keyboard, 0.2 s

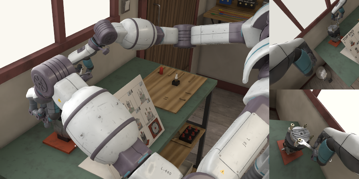R -226 775 1380, -4 100 8, -99 -3 -11, 0, tips 24 45 133, 27 71 135, 9 54 87. L -245 637 852, 0 100 0, 67 0 -74, 0, tips 29 -55 100, 26 -61 154, 8 -55 93. Base. Camera 1038, 2 51 86, 100 -3 0

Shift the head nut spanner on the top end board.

R> a1 r1 s1
